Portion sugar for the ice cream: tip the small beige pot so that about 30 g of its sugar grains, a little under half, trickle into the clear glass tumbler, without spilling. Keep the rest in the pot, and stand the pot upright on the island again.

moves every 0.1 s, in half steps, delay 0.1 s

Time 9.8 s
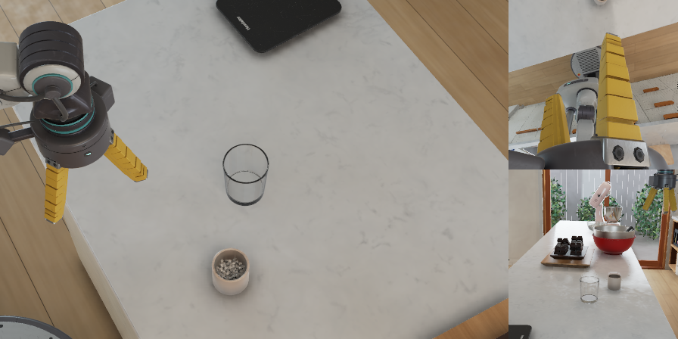C559 R452730383500600500551500414101e392694374

hold
R509514500
R520534502
R533556502499500497500
R545574502501500494500
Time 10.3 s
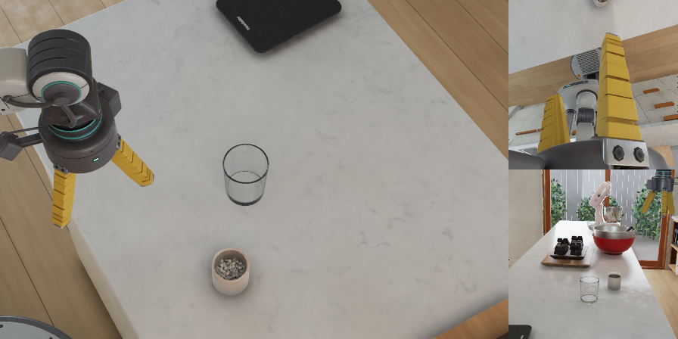C559 R455734383501600500551500414101e392694374

R551588503502498488500
R554594505503496483500
R557596504502496476500
R557596504503496470500
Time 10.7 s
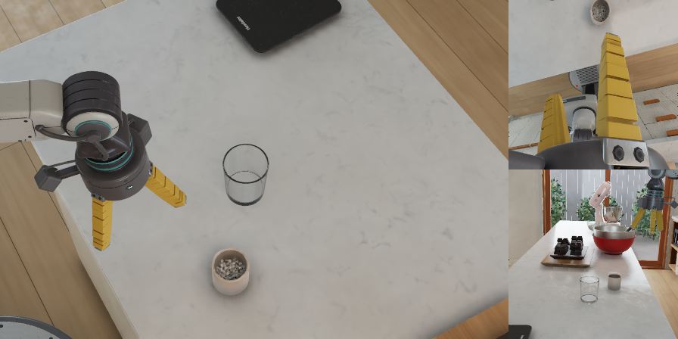C559 R466753384510600501552496415101e394694374

R557596504503494465500
R557594504503492463500
R557594504504492461500
R554592505502492460500
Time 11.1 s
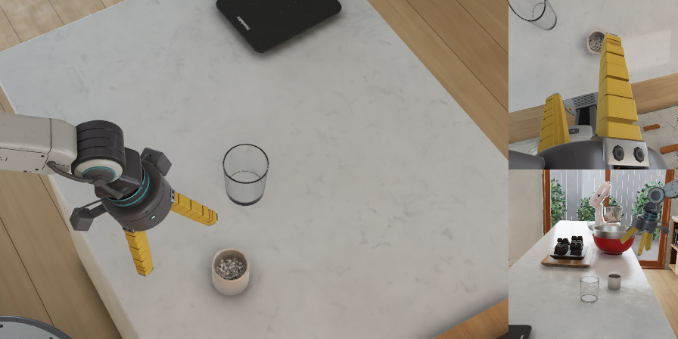C559 R478774386533594505554485417101e395695374

R551588503502494464500
R548584504501494469500
R542572503501496478500
R530558503500498488500
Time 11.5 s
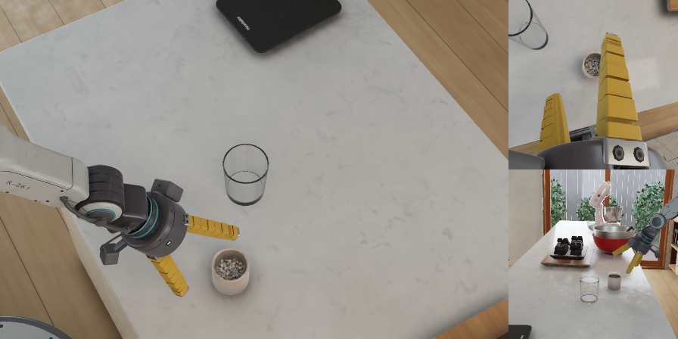C559 R488792387554584507553473419101e403698375

R520536502
hold
hold
hold
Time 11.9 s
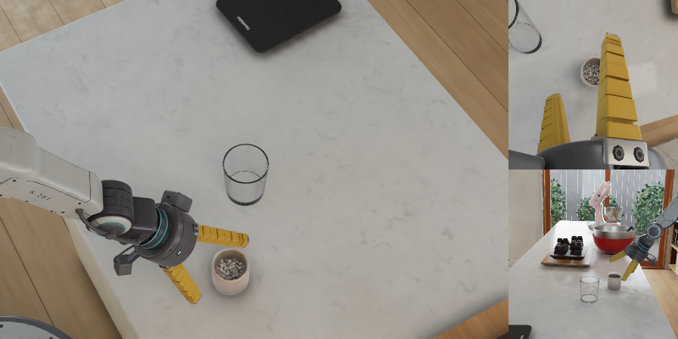C559 R491799387556582508552471420101e410701376

hold
R512516500500500500490
R522532498
R530544500
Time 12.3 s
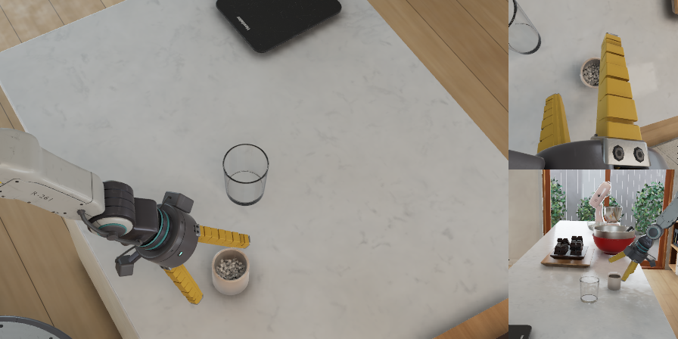C559 R493801387556582507552471420101e411702376

R531544501501502498500
R529540502
R525534500
R520528502
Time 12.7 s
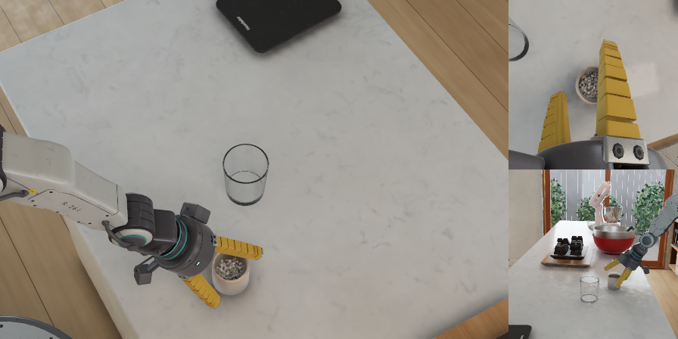C559 R499809387557582507551471419091e420708377

R513520501
R506510501
hold
hold
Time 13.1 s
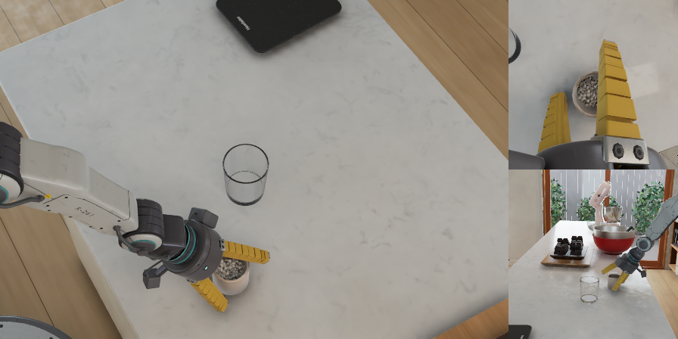C559 R501813388557582507551471419091e425712378

R500498500500500500460
R500500500500500500460
R500500500500500500460
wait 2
R501500498500500500460
R501500498500500500460
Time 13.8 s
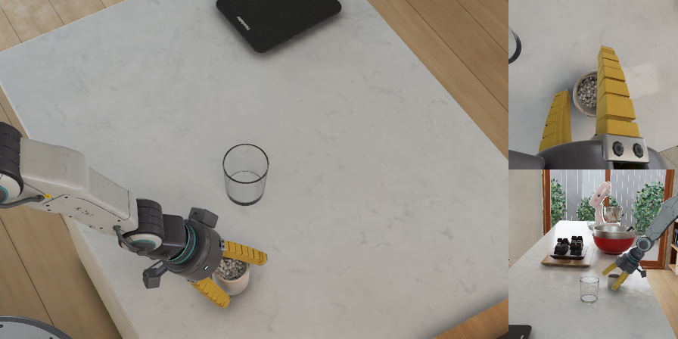C559 R501813388557582507551471419077e425712378

R500500500500500500460
R500500500500500500490
R500500500500500500490
R500500500500500500490
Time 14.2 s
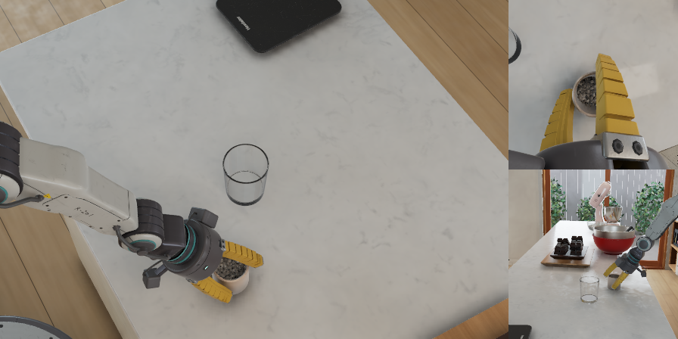C559 R501813387557582507551471419064e425712378

hold
hold
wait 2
R502484501
R503466504503504499500
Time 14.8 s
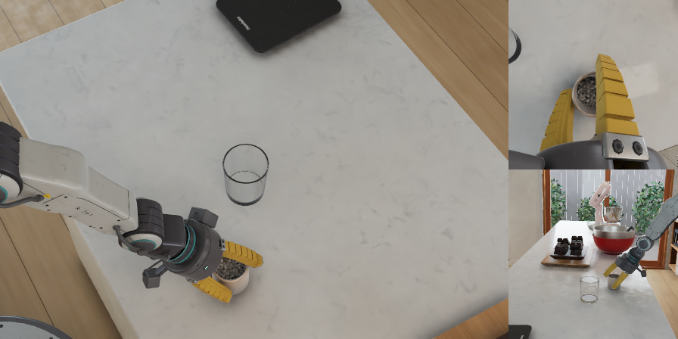C559 R501813387557582507552472419064e425712378

R503454506509512500500
R502452508515518502500
R502454513519524504500
R503456515521526503500
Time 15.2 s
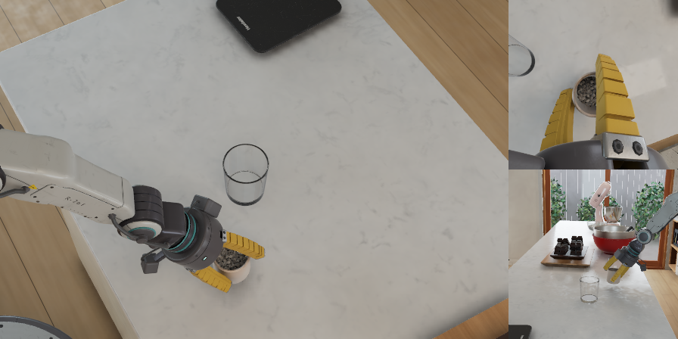C559 R502803389557582508543478413064e420708377

R504462518522528501500
R504466521522528501500
R505468524524528502500
R505470524524528502500
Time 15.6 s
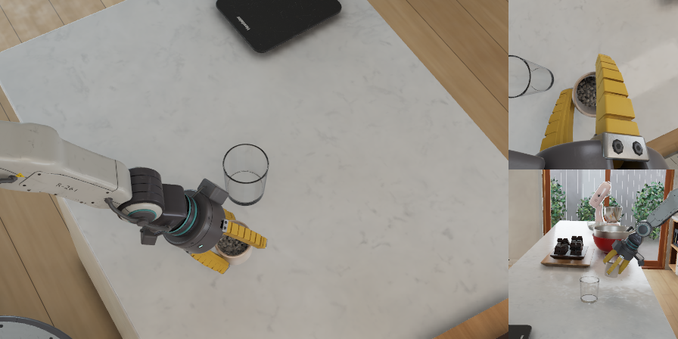C559 R502796393557581510525494403064e416705378

R505476524524528502500
R505478524524526502500
R506478526524526502500
R508478527524526502500
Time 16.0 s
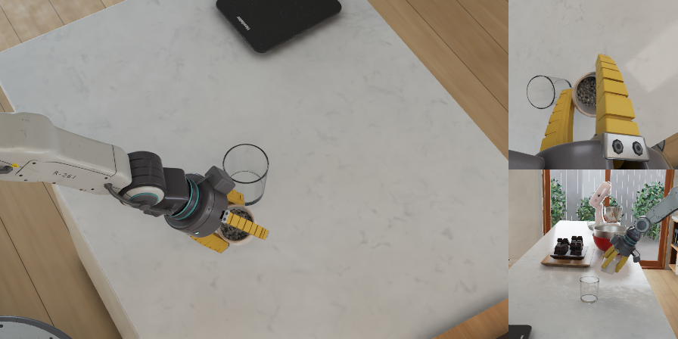C559 R503791398558580512504512401064e414704379

R507480529524526502500
R506482531527526501500
R505482532527526501500
R507484533527526501500
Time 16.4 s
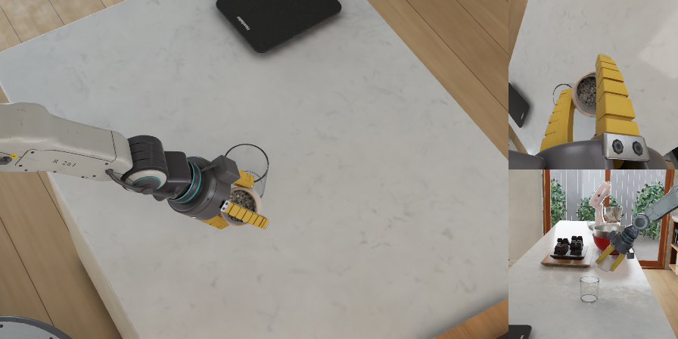C559 R505787404560579515484529406064e414704381

R508484539528524499500
R509484542528524499500
R509486546529522498500
R510488551530522496500
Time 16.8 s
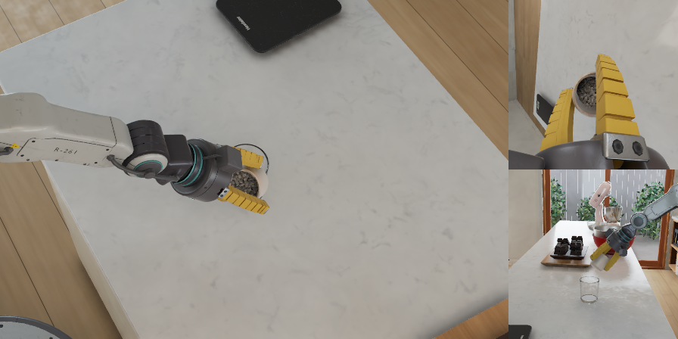C559 R507783412563575519468547418064e413704383

R513490555531518494500
R513492560533516491500
R513496562533512486500
R512500564532508484500
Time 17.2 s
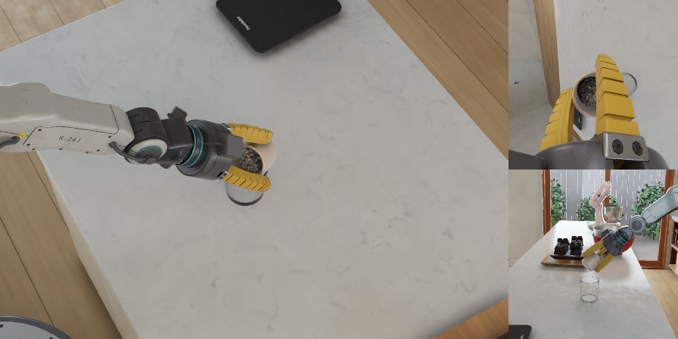C559 R509782424570567526461566436064e414705387

R512506564529504484500
R513512562528502483500
R512516557524500486500
R508518543519500490500
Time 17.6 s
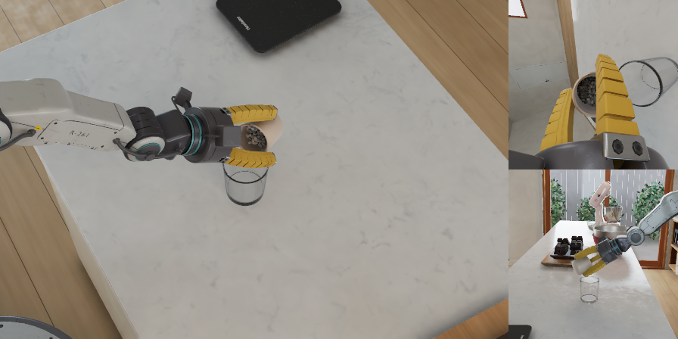C559 R512784437578551536468582452064e418709393

R504510525
hold
hold
R498498499
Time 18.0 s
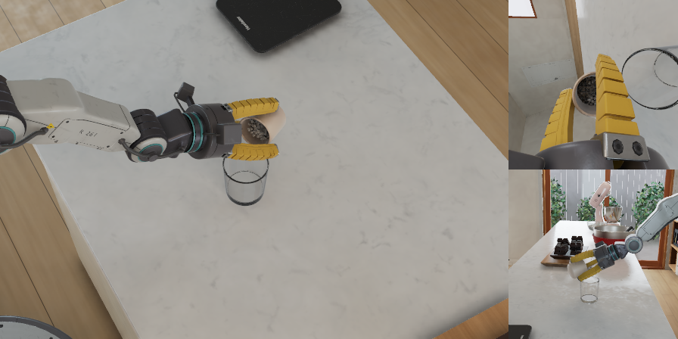C559 R513786442579547539470586458064e421713396

hold
hold
hold
R500500496507502495500
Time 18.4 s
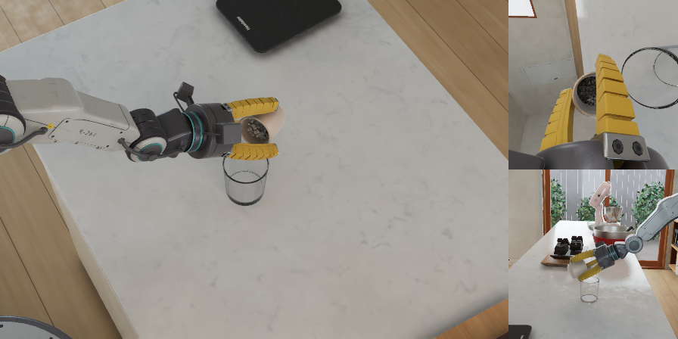C559 R513786442579547539470586457064e420713396

R501502494514506492500
R502504492520506488500
R502504492522506485500
R499504493523506483500
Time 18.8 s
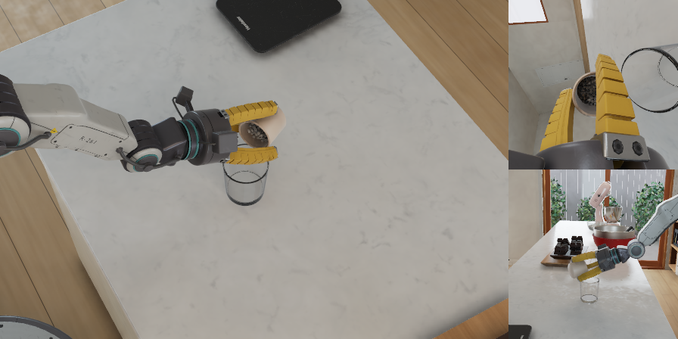C559 R513786441584537541475591468064e422714396

R498502492524506486500
R498498492521504487500
R498496492518504487500
R498496495516502488500
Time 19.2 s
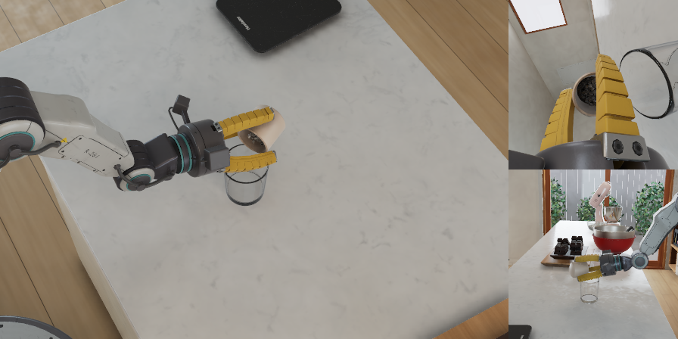C559 R513787440588521542484597484064e425718398

R497498496515502490500
R499496497512502491500
R500496496508500493500
R500498496508500493500
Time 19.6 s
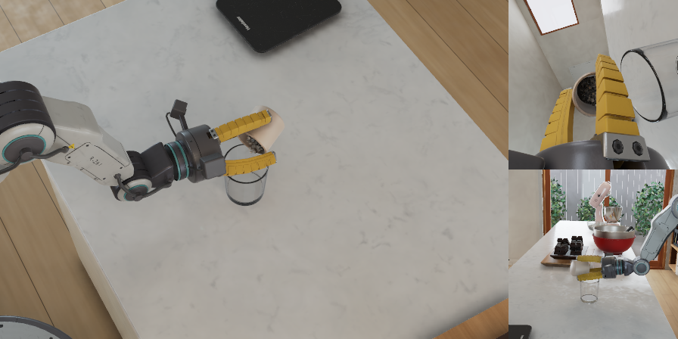C559 R513786439590511543491599494064e428721399

R499498497508500493500
R499498497507500495500
R497498496506500497500
R497498496506500497500
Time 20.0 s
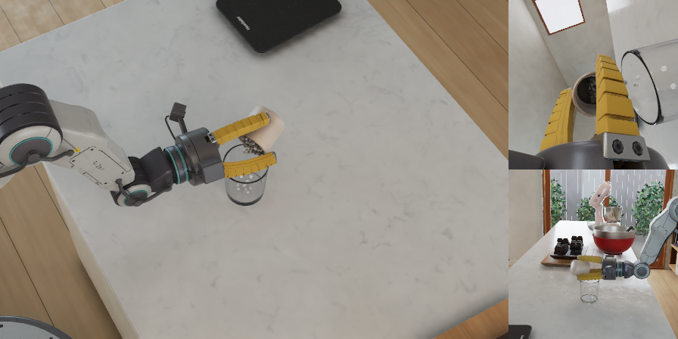C559 R513786439590505543495600499064e430724399

R499498497506500497500
R501498498504500497500
hold
hold
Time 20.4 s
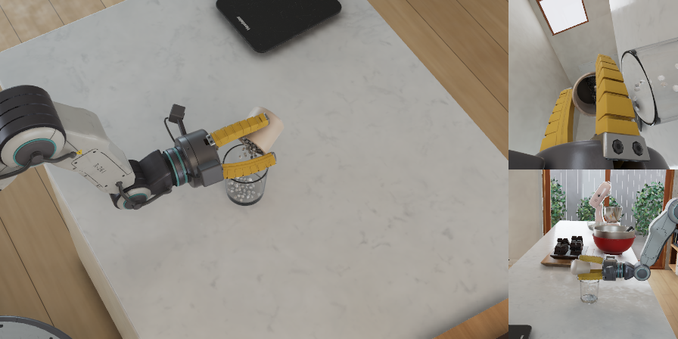C559 R512786438590502543497600502064e431725400

hold
hold
hold
hold
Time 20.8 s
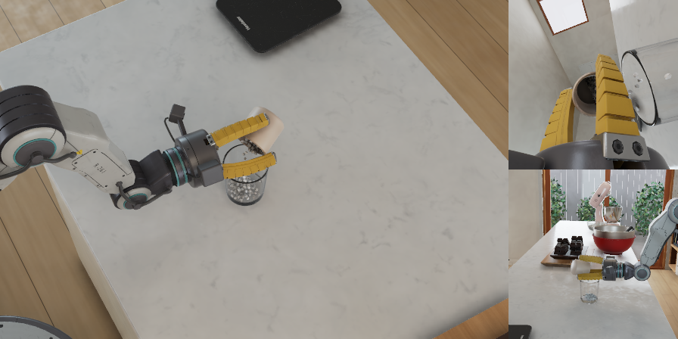C559 R512786438590502543497600502064e431725400

hold
hold
hold
hold
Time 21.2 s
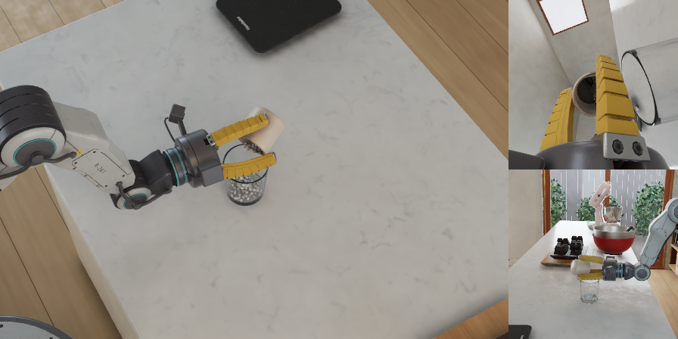C559 R512786438590502543497600502064e431725400

hold
R499498497
hold
hold
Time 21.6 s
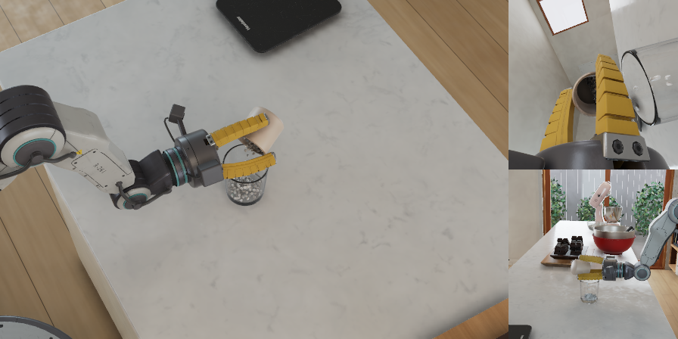C559 R512786438590502543497600502064e431725400

hold
hold
hold
hold
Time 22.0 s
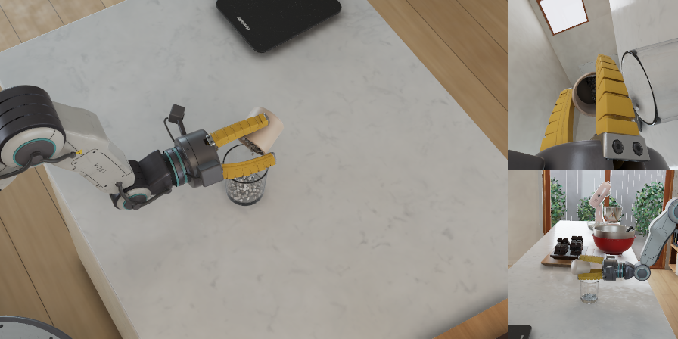C559 R512786438590502543497600502064e431725399

hold
hold
hold
R503502502488500509500
R504504505474498518500
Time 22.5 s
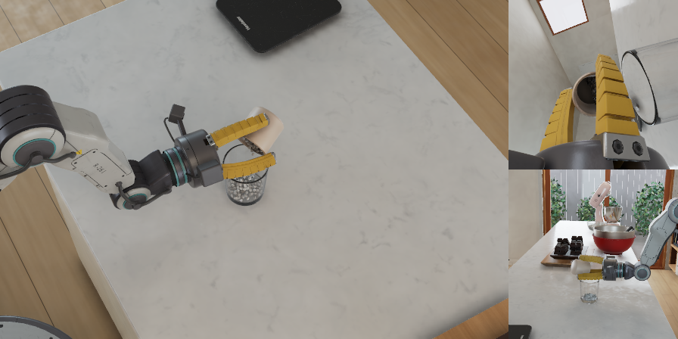C559 R512786438590502543497600502064e431725399

R503502506469496522500
R501502507469496522500
R502498508469494522500
R502496505468492521500
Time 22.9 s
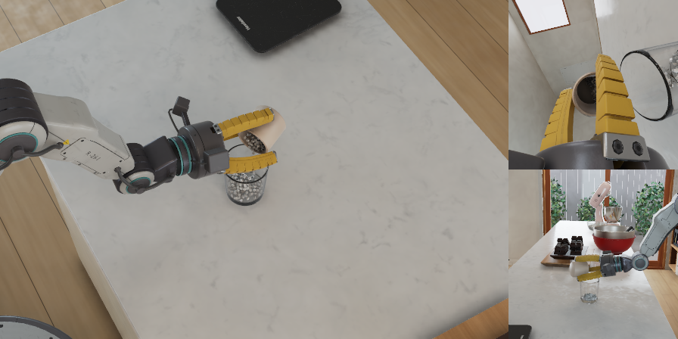C559 R513787440588523542483597482064e425718397

R499492502468492521500
R497488494469492519500
R492480466469494519500
R486476435468496521500
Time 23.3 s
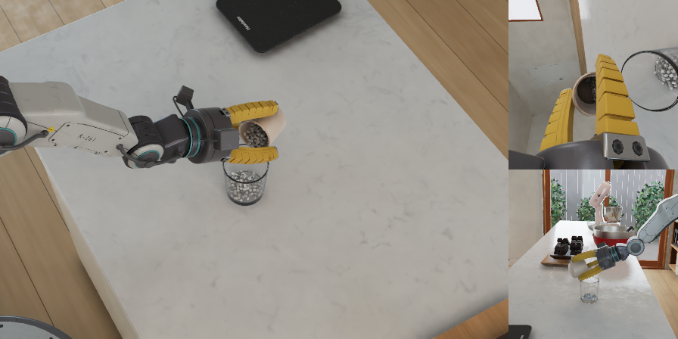C559 R513785440580545539471586459064e420712395

R481480423469496519500
R483490424469494519500
R487500433467490518500
R489502437468488516500
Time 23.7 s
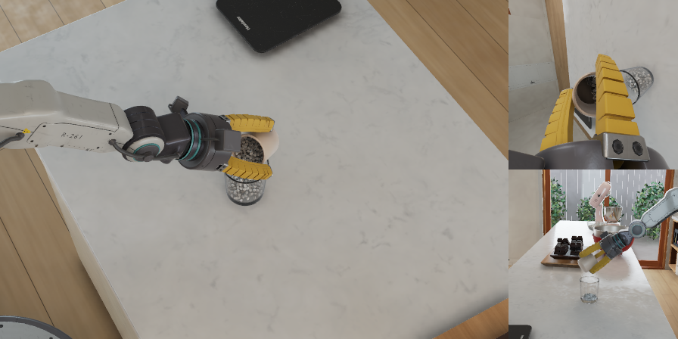C559 R510782428573562530463572441064e415706389

R488508439468484512500
R489510441470480509500
R491512447470478504500
R490514453471476502500
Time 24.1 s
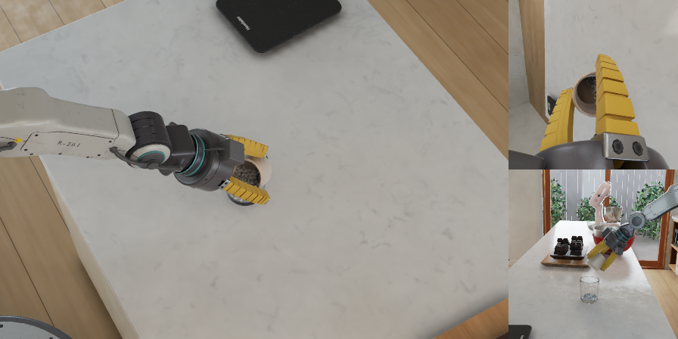C559 R507783414562576520465549420064e414705385

R490516456472474501500
R493516459473474499500
R495514463475474500500
R493516467475472500500
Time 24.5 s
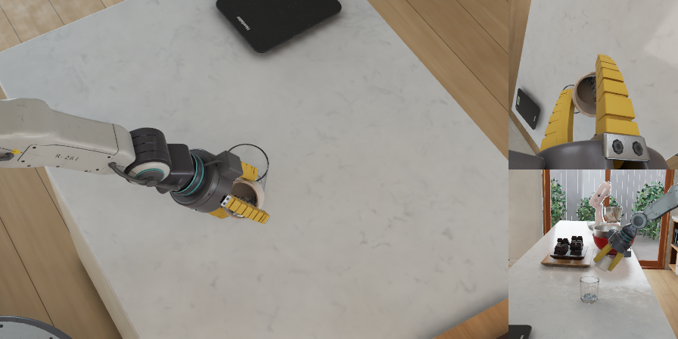C559 R505786405559579515481531407064e414704382

R494518469475472500500
R494520469476472498500
R495520472476470498500
R494522474475470500500
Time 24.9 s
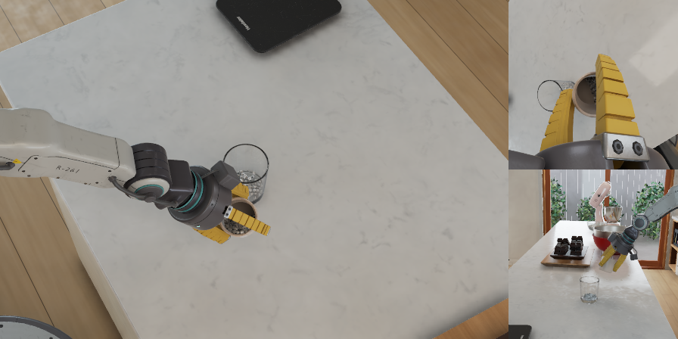C559 R504790399557581512501513401064e415705380

R496524475476470498500
R496526475476472498500
R496528475476472498500
R495532476476470498500
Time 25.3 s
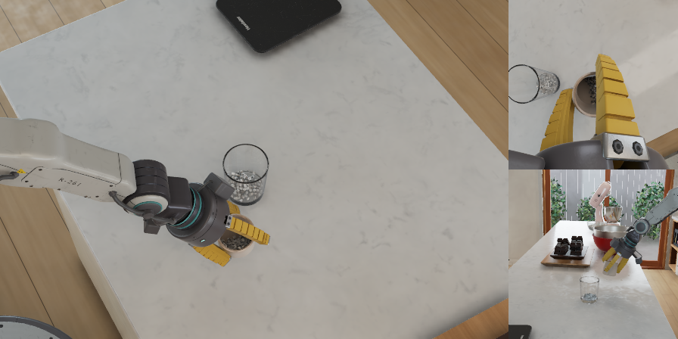C559 R503795393556583509523495403064e417706379

R496538479476470498500
R497544480478470499500
R498548483480474498500
R496550486485480498500
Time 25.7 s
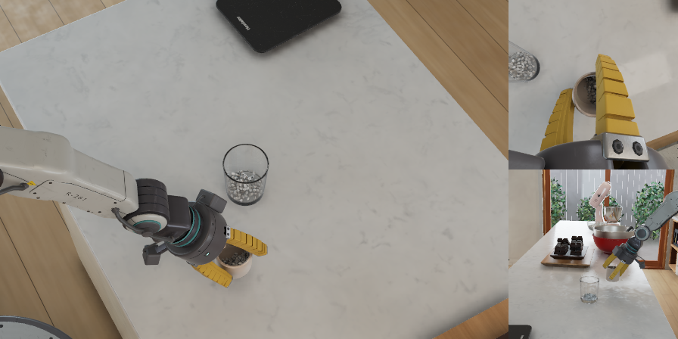C559 R502803389555583508544479413064e420708378

R498540492491488500500
R499528497
R498514499
R498504499
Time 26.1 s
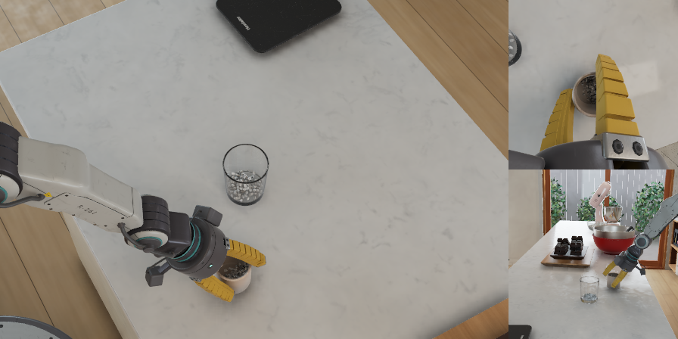C559 R502812387554584507552473419064e425712377

hold
hold
R500498500501500498527
hold
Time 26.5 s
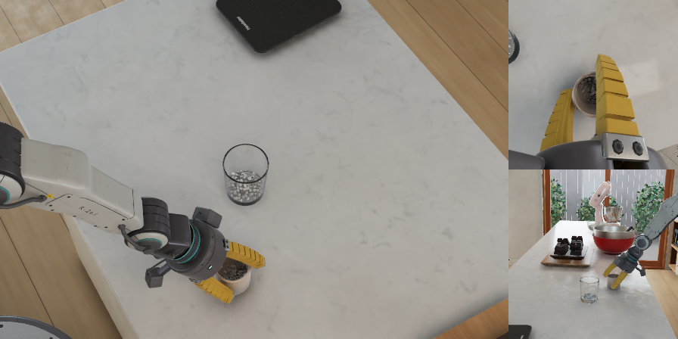C559 R502813387554584507552473419064e425712378

hold
R500500500
hold
hold
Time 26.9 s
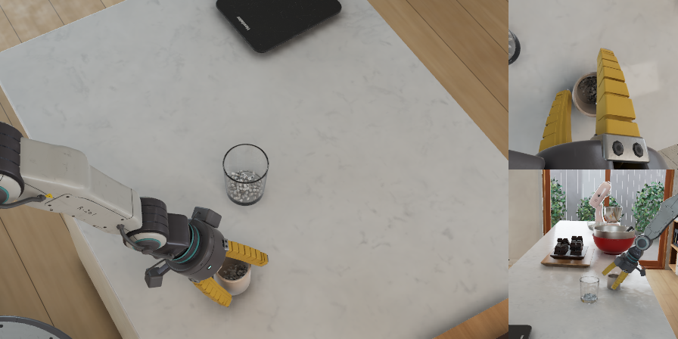C559 R502813387555583507552472419081e425712378

hold
hold
hold
hold
R492482498500500500509
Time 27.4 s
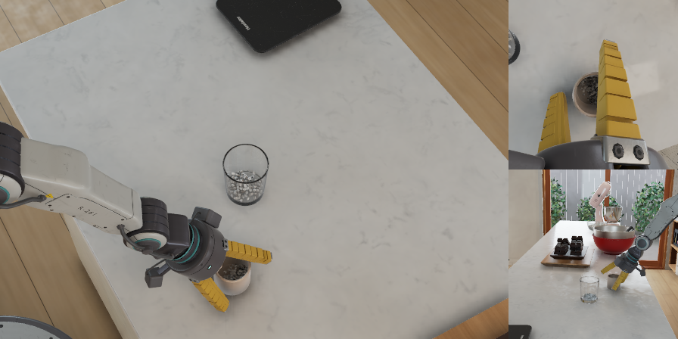C559 R502813387555583507552472419092e425712378

R480462498
R471440495
R466428495
R469420494
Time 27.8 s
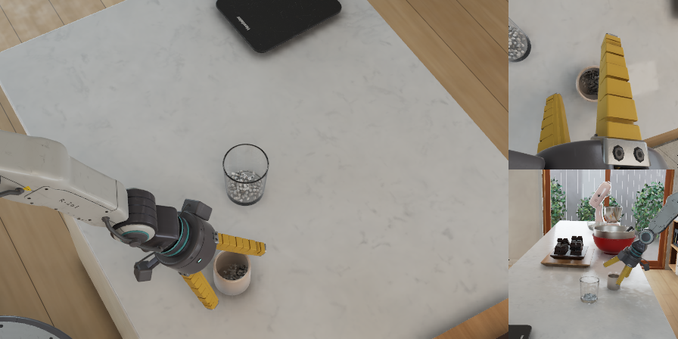C559 R497804387555583507552472419101e419707377

R474422497
R480432498
R488448498
R496472500
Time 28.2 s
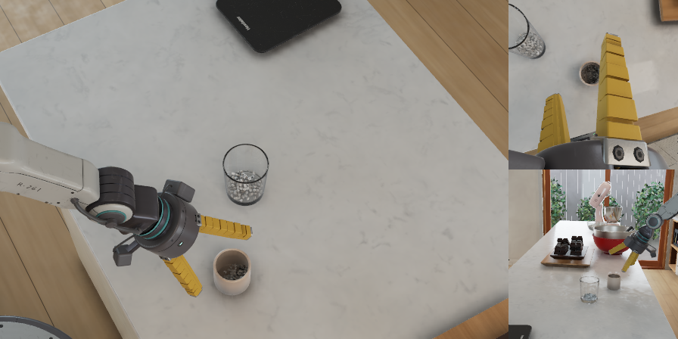C559 R492788386555583507552472419101e406699375

R500492500
hold
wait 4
R502502501
hold
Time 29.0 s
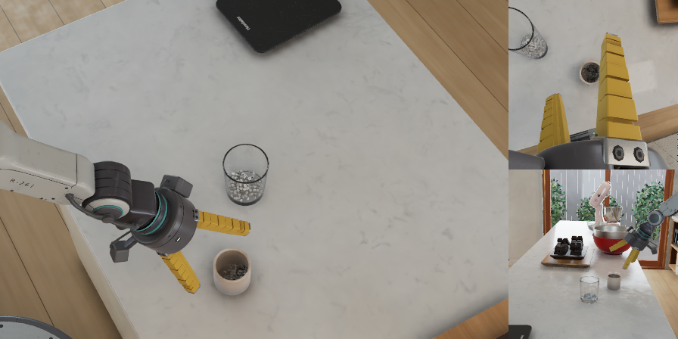C559 R491786386555583507552472419101e403698375

hold
hold
hold
hold
